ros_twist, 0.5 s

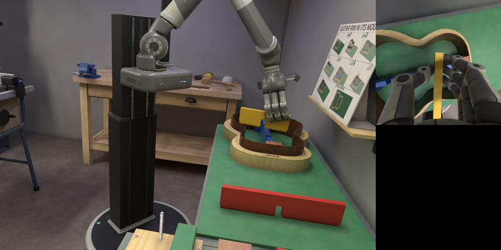R 557 284 1039, 33 5 -94, 37 -93 8, 12, tips 0 -19 175, 30 17 178, 0 16 178, -30 16 178. Base. Camera 1114 -776 1346, -68 66 -32, 68 73 7

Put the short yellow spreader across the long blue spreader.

twist: {linear: {x: 0.016, y: 0.091, z: -0.017}, angular: {x: 0.01, y: 0.01, z: 0.47}}
gripper: {position: 0.000}
thumb: {thumb_x: 0.000, thumb_y: 0.000, thumb_z: 0.000}
index: {index_x: 0.000, index_y: 0.000, index_z: 0.000}
middle: {middle_x: 0.000, middle_y: 0.000, middle_z: 0.000}
ring: {ring_x: 0.000, ring_y: 0.000, ring_z: 0.000}
cmd_vel: {linear: {x: 0.000, y: 0.000}, angular: {z: 0.000}}
